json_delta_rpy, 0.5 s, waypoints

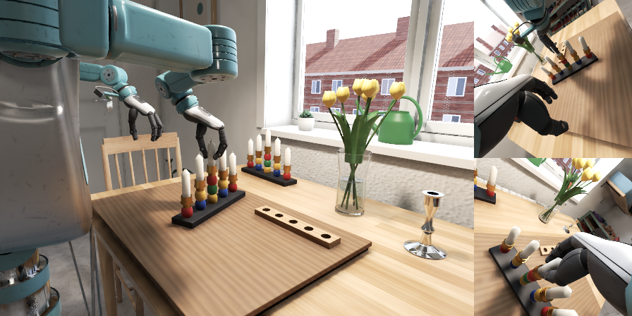R 485 11 189, -1 0 -100, 64 -77 0, 14, tips 15 32 124, 24 61 125, 7 62 125. L 399 280 214, 0 0 -100, -64 77 0, 52, tips 15 -13 124, 24 -80 126, 6 -81 125. Base. Camera 19 -706 374, 60 77 -23, 79 -62 0

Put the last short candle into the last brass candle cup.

{"right": {"position": {"x": 0.1, "y": 0.0, "z": 6.4}, "rotation": {"roll": 0.0, "pitch": 0.0, "yaw": -1.0}, "grip": 0.20, "thumb": {"thumb_x": -0.1, "thumb_y": -2.9, "thumb_z": -0.2}, "index": {"index_x": 0.2, "index_y": 2.8, "index_z": -0.1}, "middle": {"middle_x": 0.0, "middle_y": 3.0, "middle_z": -0.3}}, "left": {"position": {"x": 0.1, "y": -0.2, "z": 0.0}, "thumb": {"thumb_x": 0.1, "thumb_y": 0.1, "thumb_z": 0.0}, "index": {"index_x": 0.0, "index_y": 0.1, "index_z": 0.0}, "middle": {"middle_x": 0.0, "middle_y": 0.6, "middle_z": 0.0}}, "base": {"forward": -0.1, "left": 0.0, "turn_left": 0.0}}
